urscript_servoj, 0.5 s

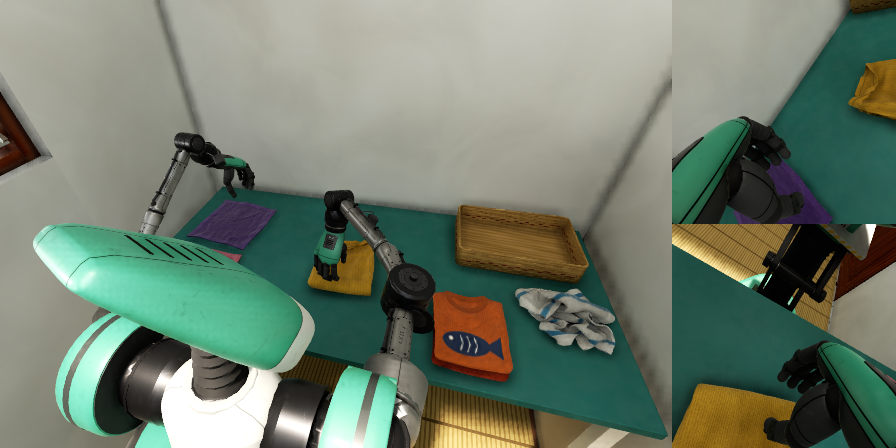R joints 98 7 -80 54 100 -107 -120, 553 -16 922, 29 -5 -96, -94 16 -29, 44, tips 14 17 125, 21 76 125, 4 76 126, -12 76 122, -28 79 109. L joints 89 43 -36 68 68 -90 -12, 648 330 1084, 1 0 -100, -91 41 0, 40, tips 14 -19 125, 21 -75 125, 4 -74 125, -13 -75 122, -28 -77 109. Torso joints 202. Base. Camera -109 -244 1651, 74 26 -62, 30 -95 -4
servoj([1.7026, 0.1210, -1.4028, 0.9509, 1.7450, -1.8618, -2.0959]) # right
rq_move(138) # right
set_thumb([0.014, 0.017, 0.125]) # right
set_index([0.021, 0.076, 0.125]) # right
set_middle([0.004, 0.076, 0.126]) # right
set_ring([-0.012, 0.076, 0.122]) # right
set_little([-0.028, 0.079, 0.109]) # right
servoj([1.5454, 0.7537, -0.6367, 1.1808, 1.1869, -1.5752, -0.2012]) # left
rq_move(148) # left
set_thumb([0.014, -0.019, 0.125]) # left
set_index([0.021, -0.075, 0.125]) # left
set_middle([0.004, -0.074, 0.125]) # left
set_ring([-0.013, -0.075, 0.122]) # left
set_little([-0.028, -0.077, 0.109]) # left
set_torso([0.202])
set_base([0.000, 0.000, 0.0000])

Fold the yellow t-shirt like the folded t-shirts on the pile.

servoj([1.6587, 0.1057, -1.4455, 0.9753, 1.6718, -1.8588, -2.3396]) # right
set_thumb([0.015, 0.017, 0.125]) # right
set_middle([0.004, 0.077, 0.125]) # right
set_ring([-0.012, 0.077, 0.122]) # right
rq_move(147) # left
set_thumb([0.015, -0.019, 0.125]) # left
set_base([0.000, 0.000, -0.0002])
